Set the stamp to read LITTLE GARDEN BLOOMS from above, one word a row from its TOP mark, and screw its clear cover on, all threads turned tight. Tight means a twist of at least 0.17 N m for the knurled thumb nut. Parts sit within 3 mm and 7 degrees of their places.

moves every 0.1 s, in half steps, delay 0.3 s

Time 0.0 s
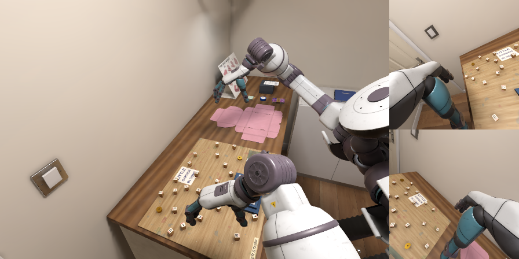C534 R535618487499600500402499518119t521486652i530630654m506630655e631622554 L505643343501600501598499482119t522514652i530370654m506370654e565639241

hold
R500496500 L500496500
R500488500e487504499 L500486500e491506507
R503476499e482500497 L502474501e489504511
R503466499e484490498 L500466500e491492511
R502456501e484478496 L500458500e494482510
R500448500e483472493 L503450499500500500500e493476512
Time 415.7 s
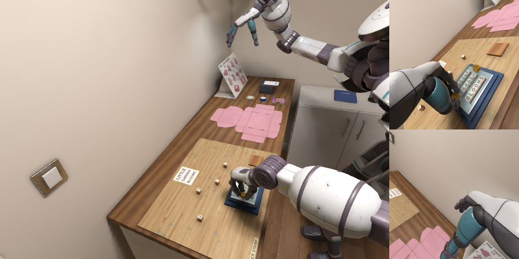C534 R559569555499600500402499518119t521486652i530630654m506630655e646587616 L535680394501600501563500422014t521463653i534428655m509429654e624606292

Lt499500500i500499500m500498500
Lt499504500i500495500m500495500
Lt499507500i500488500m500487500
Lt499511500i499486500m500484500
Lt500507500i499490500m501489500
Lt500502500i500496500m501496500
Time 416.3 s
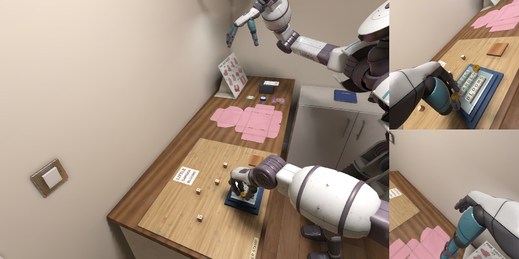C534 R559569555499600500402499518119t521486652i530630654m506630655e646587616 L535680394501600500562500422021t521466653i534425655m508425654e624606292

Lt501498500
Lt500497500
hold
L500482500
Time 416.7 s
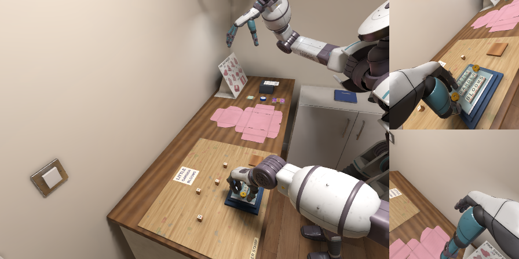C534 R559569555499600500402499518119t521486652i530630654m506630655e646587616 L535680394501600500562500422040t521473653i534413654m509413654e624606292

L500450500t500499500
L500424500
L500414500
L500414500
L500416500
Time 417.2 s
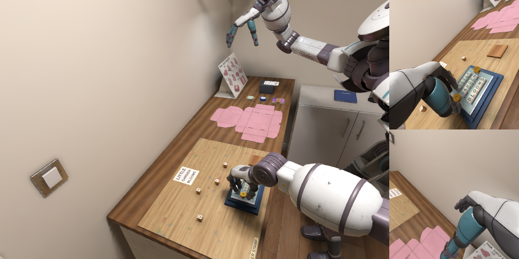C534 R559569555499600500402499518119t521486652i530630654m506630655e646587616 L535673394501600500562500422038t521471653i534413654m509413654e625604291

L500434500
L500466500
hold
hold
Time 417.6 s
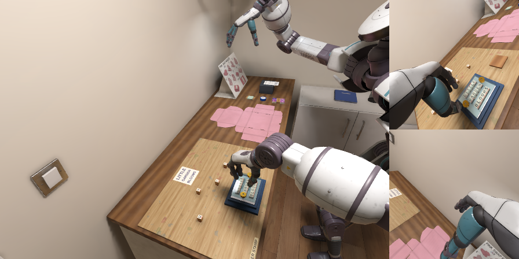C534 R559569555499600500402499518119t521486652i530630654m506630655e646587616 L535655394500600500562500422038t521471653i534413654m509413654e626601291

hold
hold
hold
hold
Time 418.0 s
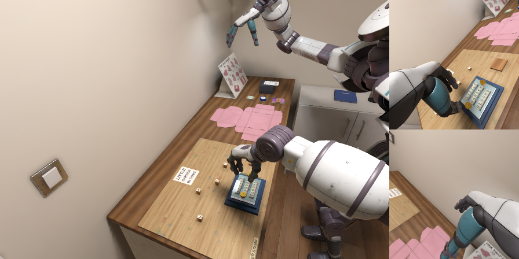C534 R559569555499600500402499518119t521486652i530630654m506630655e646587616 L535652394501600500562500422038t521471653i534413654m509413654e626601291

hold
hold
hold
hold
